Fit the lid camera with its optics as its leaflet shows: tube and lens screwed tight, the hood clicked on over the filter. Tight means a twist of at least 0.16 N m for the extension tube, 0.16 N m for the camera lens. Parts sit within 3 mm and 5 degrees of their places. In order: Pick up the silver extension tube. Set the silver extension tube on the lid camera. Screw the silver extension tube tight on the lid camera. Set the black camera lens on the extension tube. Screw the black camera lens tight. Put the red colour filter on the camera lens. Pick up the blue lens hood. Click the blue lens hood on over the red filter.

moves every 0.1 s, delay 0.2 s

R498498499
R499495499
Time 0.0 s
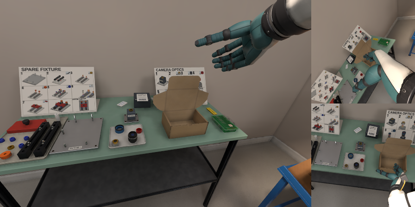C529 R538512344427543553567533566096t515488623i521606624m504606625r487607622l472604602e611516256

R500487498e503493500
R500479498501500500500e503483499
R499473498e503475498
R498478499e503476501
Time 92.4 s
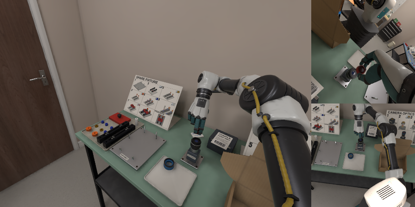C527 R555594373500600499457499410024t515527624i524566625m506566625r490542556l478542551e570534321

hold
R499505499500500499500
R499511499499500499500
R499517499
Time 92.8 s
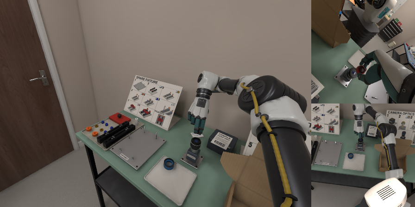C527 R554594373500600500457500410024t515527624i524566625m506566625r490542556l478542551e569534321

R499519498
R499518498
R499514498500501500500
R500509498500505500500
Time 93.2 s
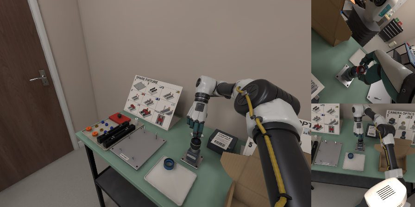C527 R554601373501600499457499410024t515527624i524566625m506566625r490542556l478542551e568537323

R500505498500509500500
R499502498500511500500
R499500498501512500500
R499499497501512500500
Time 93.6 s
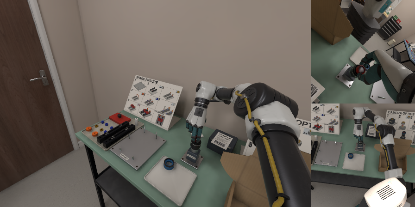C527 R554605373501600498450499413024t515527624i524566625m506566625r490542556l478542551e570538323

R500499497500512500500
R501500497500512500500
R501500499500511500500
R500499500500511500500
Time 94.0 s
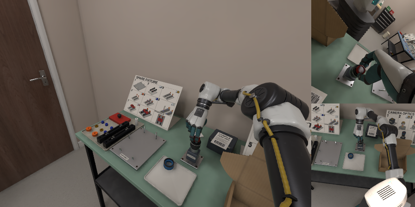C527 R554606373501600498437499423024t515527624i524566625m506566625r490542556l478542551e574538321

R499498500500512500500
R499499499500512500500
R499500498501511500500
R499500498501507500500
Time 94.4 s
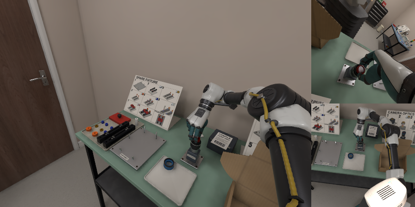C527 R554606374501600498425499434024t515527624i524566625m506566625r490542556l478542551e578538319

hold
R500499499500501500500
hold
hold
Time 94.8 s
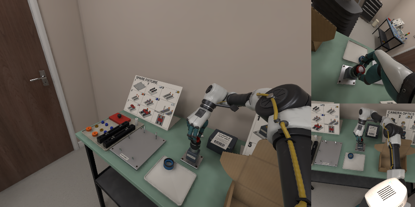C527 R554606374500600498420499440024t515527624i524566625m506565625r490542556l478542551e580537318

Rt500510498i499495499m500495499
Rt500499500i500499500m500499500
R499500498t500498500i500502500m500502500
Rt500497500i500504500m500504500
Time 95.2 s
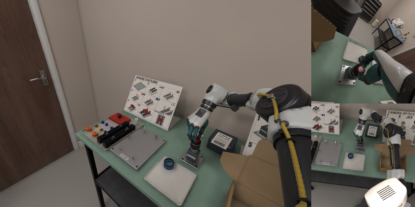C527 R554606374500600498420499440026t515525624i524567625m506566625r490542556l478542551e580537318

Rt500497500i500505500m500505500
Rm500505501
Rm500505501
Rm500505502
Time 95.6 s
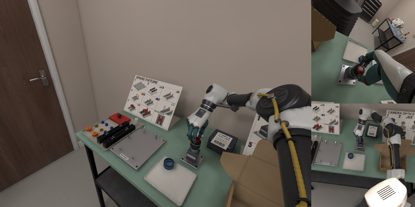C527 R554606374500600498420499441033t515522624i524572625m506568624r490542556l478542551e580537318

R499492498t500490500i500510500m500518502r500498503l500499501
R499482498t500489500m500520501r500498506l501498505
R490470498503500500500i500508500m500509500r500500505l501499504
R475463498508499500500m500500499r500500503l500499503
